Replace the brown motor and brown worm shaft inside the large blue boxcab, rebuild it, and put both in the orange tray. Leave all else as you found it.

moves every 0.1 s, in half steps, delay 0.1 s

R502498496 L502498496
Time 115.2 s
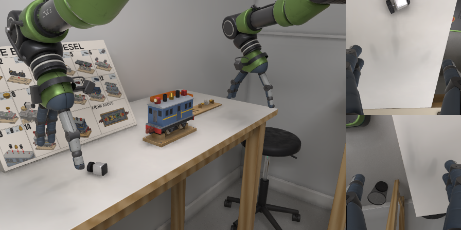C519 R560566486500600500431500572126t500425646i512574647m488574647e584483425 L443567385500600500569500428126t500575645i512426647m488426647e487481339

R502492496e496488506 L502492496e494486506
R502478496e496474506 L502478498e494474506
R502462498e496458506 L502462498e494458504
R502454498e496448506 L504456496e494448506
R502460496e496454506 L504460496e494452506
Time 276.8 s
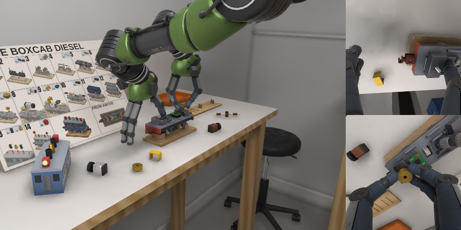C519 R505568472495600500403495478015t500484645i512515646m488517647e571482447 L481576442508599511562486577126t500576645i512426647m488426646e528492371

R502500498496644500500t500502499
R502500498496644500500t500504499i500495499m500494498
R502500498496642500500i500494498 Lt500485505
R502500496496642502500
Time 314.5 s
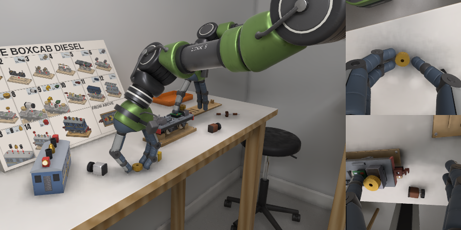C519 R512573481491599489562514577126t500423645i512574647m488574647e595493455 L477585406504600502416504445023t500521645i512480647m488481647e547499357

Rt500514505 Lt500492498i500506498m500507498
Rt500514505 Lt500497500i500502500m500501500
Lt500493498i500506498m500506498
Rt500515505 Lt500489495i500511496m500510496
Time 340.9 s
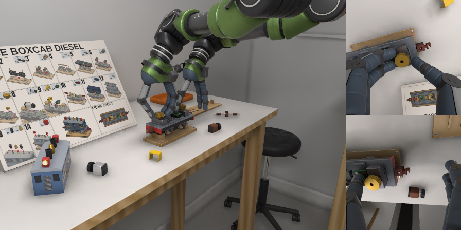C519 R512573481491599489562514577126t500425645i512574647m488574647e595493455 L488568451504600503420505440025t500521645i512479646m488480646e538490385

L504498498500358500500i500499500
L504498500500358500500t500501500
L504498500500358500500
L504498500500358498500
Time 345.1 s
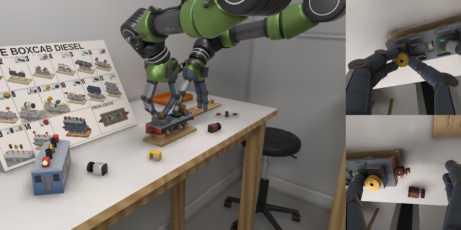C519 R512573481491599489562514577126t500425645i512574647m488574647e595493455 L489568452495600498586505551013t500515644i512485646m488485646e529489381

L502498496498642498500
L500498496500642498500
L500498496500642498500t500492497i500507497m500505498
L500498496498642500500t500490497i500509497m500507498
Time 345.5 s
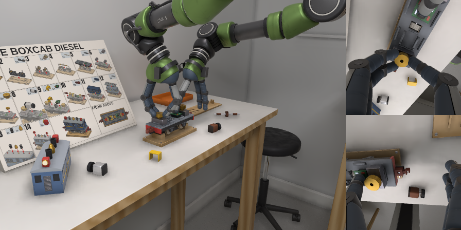C519 R512573481491599489562514577126t500425645i512574647m488574647e595493455 L489568451496600502590505456014t500516644i512485646m488485645e524481393

L500498496498642500500t500492497i500508497m500506498
L498498498498642500500t500489496i500510496m500508497
L498498498498642500500m500509497
L498498498500642500500t500488495i500511496m500510497
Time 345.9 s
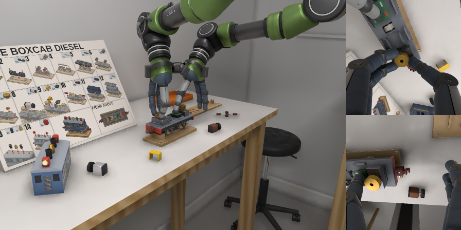C519 R512573481491599489562514577126t500425645i512574647m488574647e595493455 L489568451498600504534505406014t500516644i512484646m488484646e527480397

L498498500500642500500t500489496i500510497m500508497
L498498500500644500500t500488495i500511496m500509496
L498498502500644502500
L498498502500642502500m500509497
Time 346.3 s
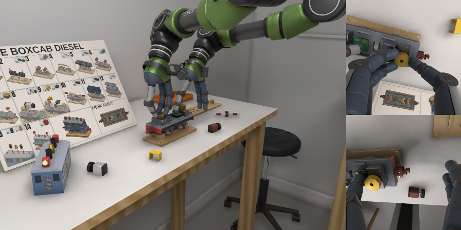C519 R512573481491599489562514577126t500425645i512574647m488574647e595493455 L488568451504600503440505420014t500516644i512484646m488485646e535487390

L498498502500642502500
L498498504502642502500
L500498504502642500500
L502498502504632500500
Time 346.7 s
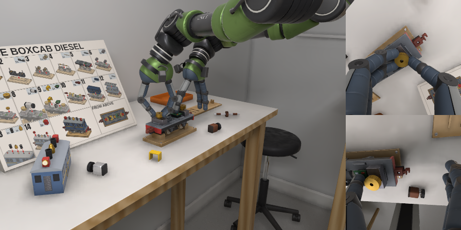C519 R512573481491599489562514577126t500425645i512574647m488574647e595493455 L488568451505600499400505495014t500515644i512484646m488485646e542493378

L504498500504616500500
L504498500504584502500
L502498500504548502500
hold
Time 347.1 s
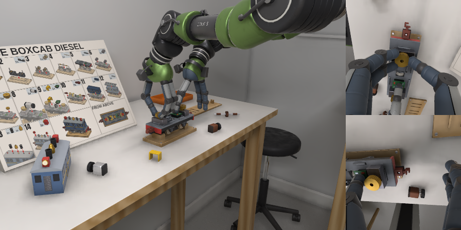C519 R512573481491599489562514577126t500425645i512574647m488574647e595493455 L488568452503600496422505562014t500516644i512485646m488485646e544496370

Lt500489496i500510496
hold
hold
L502498498502500498500t500494498i500505498m500504498
L502498498502498498500t500499500i500500501m500500501
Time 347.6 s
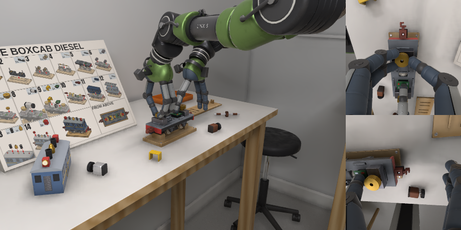C519 R512573481491599489562514577126t500425645i512574647m488574647e595493455 L488568452502600496428504569014t500516644i512485646m488485646e544497369

L500498500500472498500t500501500i500498500m500498500
L498498500500438498500t500502500i500497500m500497500
L498500498500402500500t500503499i500496499m500496499
L498500498502382500500
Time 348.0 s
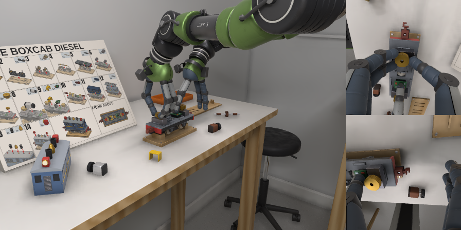C519 R512573481491599489562514577126t500425645i512574647m488574647e595493455 L488568452504600496418505558018t500518645i512483646m488483646e544496370

L500498498502372502500t500502500m500498500
L500498498500368502500t500502501i500497501m500498501
L502498498498368502500t500503501m500498501
L502498498498368500500
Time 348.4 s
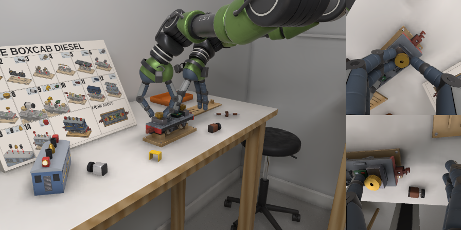C519 R512573481491599489562514577126t500425645i512574647m488574647e595493455 L488568451505600501401505486024t500521645i512480646m488480646e542493378

L502498498500368500500
L502498496500368500500i500499500m500499500
L504500496500368500500
L504500498498368500500
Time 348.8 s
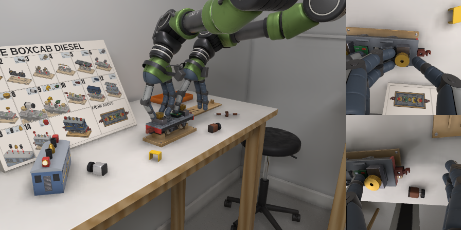C519 R512573481491599489562514577126t500425645i512574647m488574647e595493455 L488568451503600504443505418027t500523645i512478647m488478646e535487390

L504498500498368500500
L502498500498368500500
L502498500500368500500
L502498500500368500500
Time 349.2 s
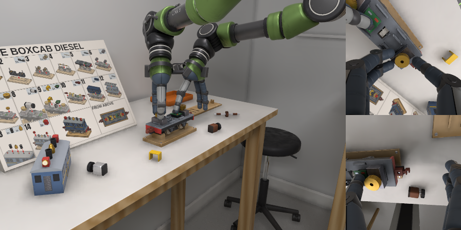C519 R512573481491599489562514577126t500425645i512574647m488574647e595493455 L489568451498600504520504402028t500523645i512478647m488478646e528480397

L504498500500368498500
L504498500502368498500
L502498500502368500500
L502498502500368500500
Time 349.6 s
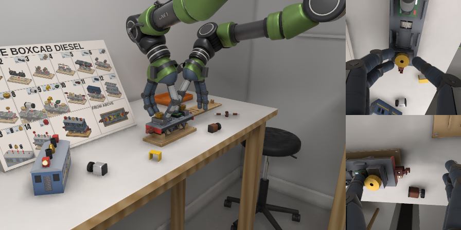C519 R512573481491599489562514577126t500425645i512574647m488574647e595493455 L489568451496600502585505448028t500523645i512478647m488478646e524480394

L502498502500368500500
L500500502502370498500
L500500500502384500500
L498500500502404500500
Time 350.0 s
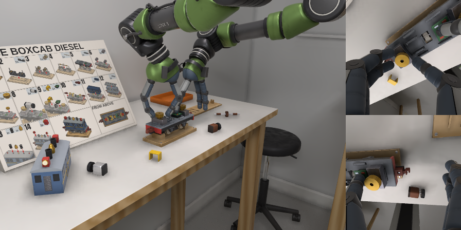C519 R512573481491599489562514577126t500425645i512574647m488574647e595493455 L489568452495600498596505526028t500523645i512478647m488478646e527487384

L500500498500440500500
hold
hold
hold
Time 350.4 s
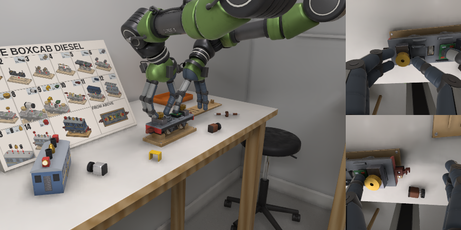C519 R512573481491599489562514577126t500425646i512574647m488574647e595493455 L489568452497600496576505565028t500523645i512478647m488478646e531491378

hold
Lt500496500i500505500m500504500
hold
Lt500496500i500505500m500504500
Li500501500m500501500
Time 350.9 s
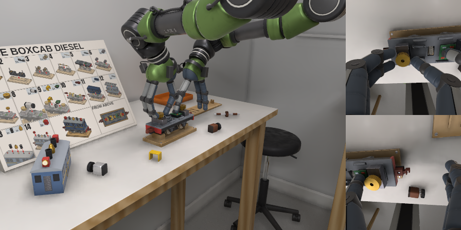C519 R512573481491599489562514577126t500425646i512574647m488574647e595493455 L489568452497600496576505565023t500521645i512480647m488480646e532491378

Lt500492497i500506498m500506498
Lt500481492i500514495m500514495
Lt500474486i500521491m500521491
Lt500478489i500518493m500516494
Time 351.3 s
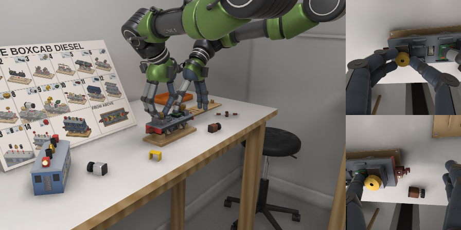C519 R512573481491599489562514577126t500425645i512574647m488574647e595493455 L489568452497600496576505565017t500517645i512484646m488483646e532491378

L500498500500516500500t500479490
L502498498500542500500t500481491i500517493m500513495
L502498498500576500500
L502498498500604500500t500482492m500512495
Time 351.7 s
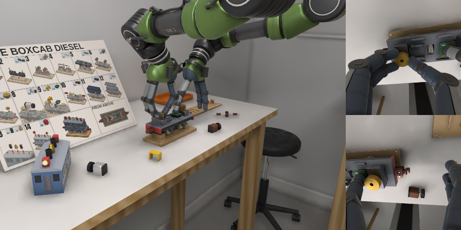C519 R512573481491599489562514577126t500425645i512574647m488574647e595493455 L489568452496600497582505557013t500515643i512485646m488486645e531490379

L502498498500622498500
L502498496500630498500
L502498496500632498500i500516494
L502498498498632498500
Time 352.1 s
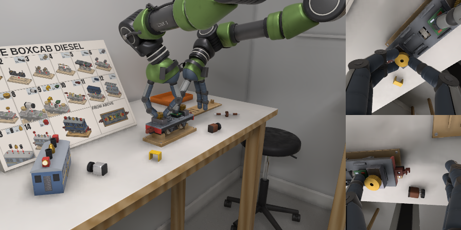C519 R512573481491599489562514577126t500425645i512574647m488574647e595493455 L489568451495600500600505502013t500515643i512485646m488486645e525484388

L500498498498632500500t500483493m500512496
L500498498498632500500
L500498498498632500500
L500498498498632500500
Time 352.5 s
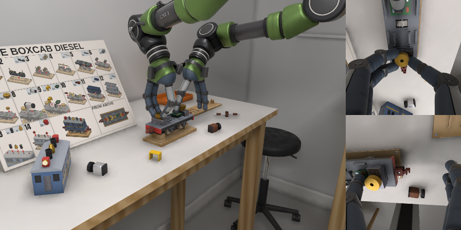C519 R512573481491599489562514577126t500425645i512574647m488574647e595493455 L489568451496600503570505429013t500515644i512484646m488486645e525479396

L500498498498634500500
L500498498498634500500t500485494i500514494m500511496
L500498498500634500500t500486494m500510496
L500498500500632500500t500487495i500513495
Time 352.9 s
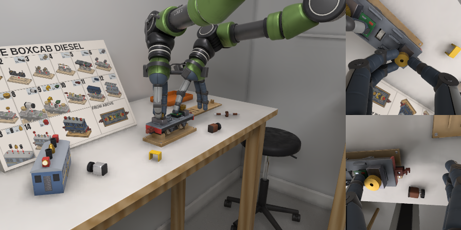C519 R512573482491599489562514577126t500425646i512574647m488574647e595493455 L488568451500600504496504400013t500515644i512484646m488486645e531482395

L500498500500632500500m500509496
L500498500500634502500
L500498500500634502500
L500498502502634502500
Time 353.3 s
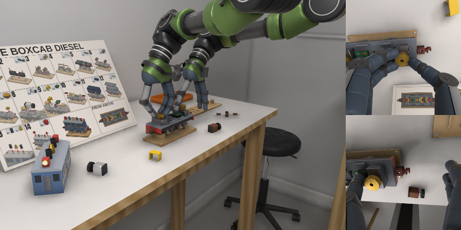C519 R512573482491599489562514577126t500425645i512574647m488574647e595493455 L488568451505600502418505443013t500516644i512485646m488486645e538490386

L500498502502632502500
L500498502502632500500
L500498502502624502500
L502498502504610502500
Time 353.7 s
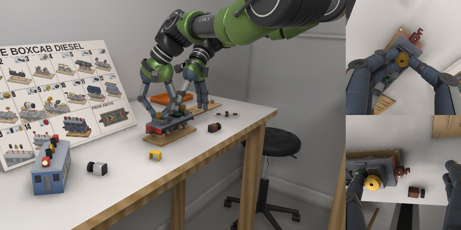C519 R512573481491599489562514577126t500425646i512574647m488574647e595493455 L488568451505600497402506520013t500516644i512485646m488485645e543495375

L504498502504580502500
L502498500504544500500i500510496
hold
hold
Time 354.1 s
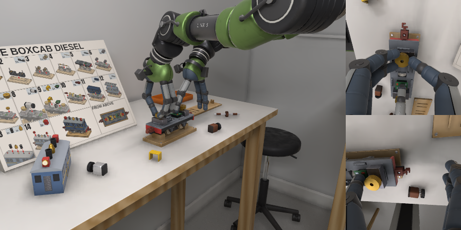C519 R512573481491599489562514577126t500425646i512574647m488574647e595493455 L488568452503600495426505567013t500516644i512486646m488485645e544496370

hold
hold
L502500498502504500500t500493497i500506498m500505498
L502500498502500500500t500499500i500501500m500501500
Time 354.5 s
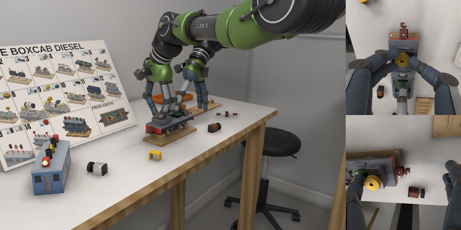C519 R512573482491599489562514577126t500425645i512574647m488574647e595493455 L488568452503600496427505568014t500516644i512485646m488485645e544496369

L500498498502476500500t500502500i500499500m500498500
L498498500502446498500t500502500i500497500m500497500
L498500498502416498500t500503500i500496500m500496500
L500500498502398500500m500497500
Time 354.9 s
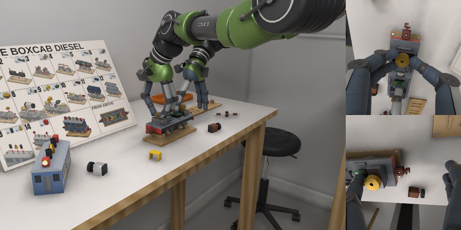C519 R512573481491599489562514577126t500425646i512574647m488574647e595493455 L488568452503600496419505559018t500519645i512484646m488483645e544496370

L502498500500400502500t500502500
L502498500500416502500i500498500
L502498500500448502500t500502500i500498500m500498500
Rt500513505 L502500500m500498501
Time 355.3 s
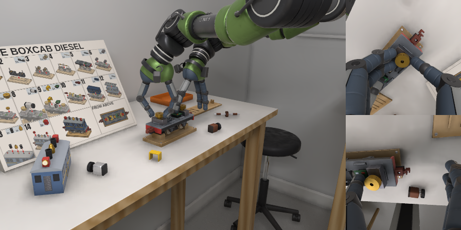C519 R512573481491599489562514577126t500425646i512574647m488574647e595493455 L488568451505600499400505504023t500521645i512480646m488481645e543494376

L502500500500494500500t500502501i500498501m500498501
Lm500498501
hold
Lt500496500i500504500m500504500
Rt500513504 Lt500495500i500506500
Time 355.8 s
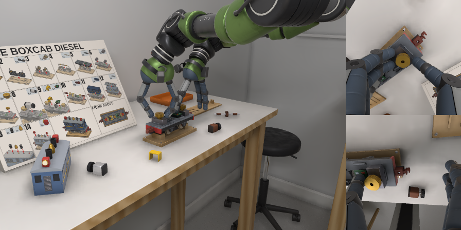C519 R512573481491599489562514577126t500425646i512574647m488574647e595493455 L488568451504600500400504494028t500523646i512478647m488478646e542494377

Lt500495500m500505500
Lt500496499i500503499m500503499
Lt500487495i500510496m500510497
Lt500479490i500516493m500515494
L500498500500504500500t500485494i500511496m500510496
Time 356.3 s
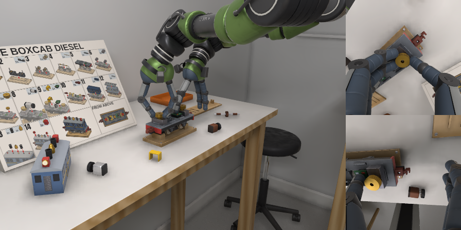C519 R512573481491599489562514577126t500425646i512574647m488574647e595493455 L488568451504600500400504494016t500518645i512484646m488484646e542494377

L500498502500524500500t500486494m500510496
Rt500512504 L498498504500552500500m500511496
L498498504500582500500t500486494i500510496
L500498504500600500500
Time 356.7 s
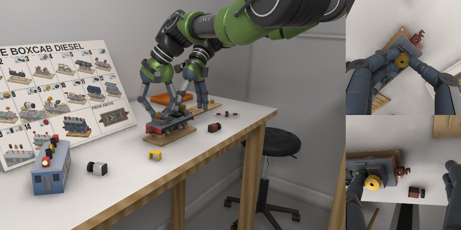C519 R512573481491599489562514577126t500425646i512574647m488574647e595493455 L488568451504600499400504502014t500516644i512486646m488485645e543494376

L502498502500598500500
L502498498502582502500i500513495m500508497
L502498496502552502500
L499498492502526500500i500517494m500504498
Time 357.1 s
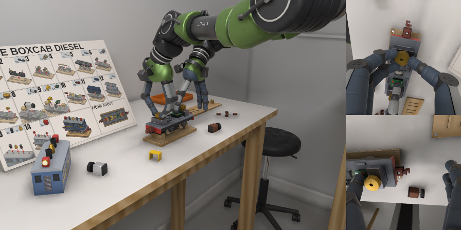C519 R512573482491599489562514577126t500425645i512574647m488574647e595493455 L488568453504600497417505555013t500515644i512483646m488488645e544496371

Rt500513505
hold
hold
R504490494 L500500494498500500500t500491497i500513496m500502499
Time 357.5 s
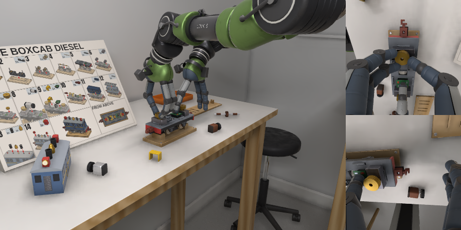C519 R512573482491599489562514577126t500424645i512574647m488574647e595493455 L489568453503600497427504569012t500515644i512482646m488489645e544497369

R499466492 L500502494t500497499i500504499m500501500
R497446490t500513505 Lt500501500i500499500m500499500
R497432490t500506502 Lt500502500i500498500m500498500
R510428493t500499500 L499498492t500503500i500497500m500497500
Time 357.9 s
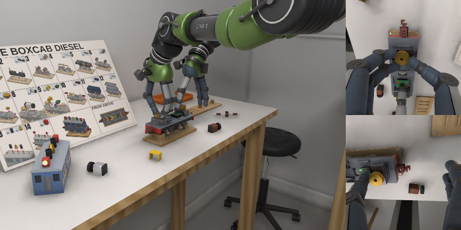C519 R511569481493599491562512577122t500435649i512574647m488574647e597494453 L488568453503600497427505568014t500516644i512481647m488489645e544497369

R530432496502500498500t500491497 L499490492t500504500i500496500m500496500
R568452497504500496500t500489496 L501466488500492500500t500511501i500493500m500487501
R602472499504498496500t500491496 L503444478500482500500t500511501m500484501
R626490498506498494500 L506450437500456500500t500508501m500487501
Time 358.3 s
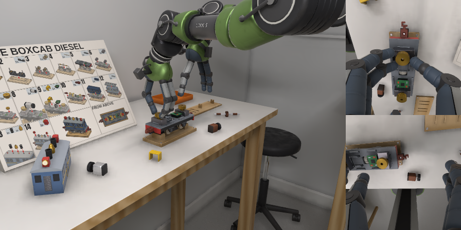C519 R514558480494599492562510578125t500432649i512574647m488574647e602496450 L488567452503600497427505568021t500519644i512478647m488484645e544497368

R634498499506498496500 L509472397500432500500t500503501m500495501
R636502497506498494500 L509500371500414500500
R636504497506498494500 L507514367500408502500
R634504499506498494500 L505524371498404502500m500501500
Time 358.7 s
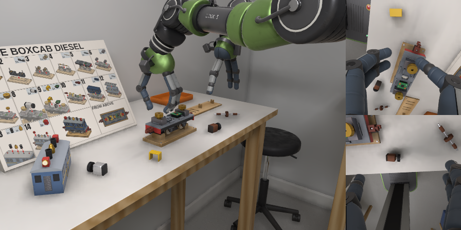C519 R536556480496600495562506578126t500425645i512574647m488574647e618500440 L489560440504600498411505545039t500529645i512473647m488471647e550499359

R630504499506498496500 L504526377498404500500
R614504500504498496500 L504524379498404500500
R592504500504500496500 L506524379498404500500
R556502500 L508524377498404502500
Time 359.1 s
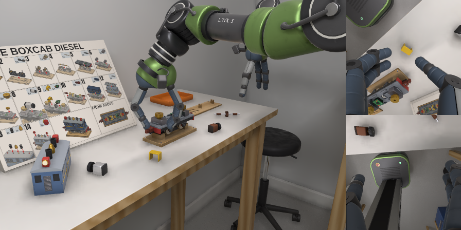C519 R562557480499600499561502579126t500425645i512574647m488574647e630500429 L489564415504600501402504481039t500528646i512473647m488472647e556500349

R526500498502500498500 L508524375498404500500
L507526369498404500500
L507526367498408500500
L508524375498420500500
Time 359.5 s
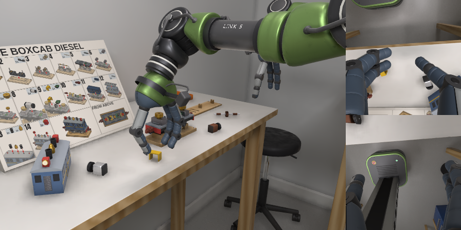C519 R569557480500600500561500579126t500425645i512574647m488574647e632500425 L490568393503600503430504429039t500528646i512473647m488472647e562500343

L507520395498436500500
L507514431498460500500
hold
R502500500
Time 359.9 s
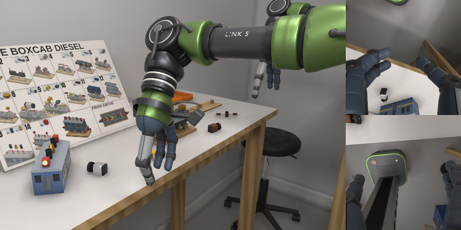C519 R569557480500600500561500579126t500425645i512574647m488574647e632500425 L491572374501600504465504406039t500528646i512473647m488472647e567500341

hold
hold
hold
hold
